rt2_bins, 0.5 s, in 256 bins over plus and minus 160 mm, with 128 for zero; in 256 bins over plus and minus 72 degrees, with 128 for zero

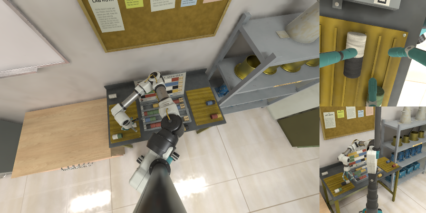R 340 -107 106, 0 0 -100, -42 91 0, 60, tips 0 -36 199, 32 18 199, -32 18 199. Base. Head -57 68. Camera 7 -57 1182, 20 -31 -93, -84 -55 0

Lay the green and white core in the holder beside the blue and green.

0 173 205 118 128 128 154 167 128 128 128 128 128 128 128 128 128 128 128 128 128 128
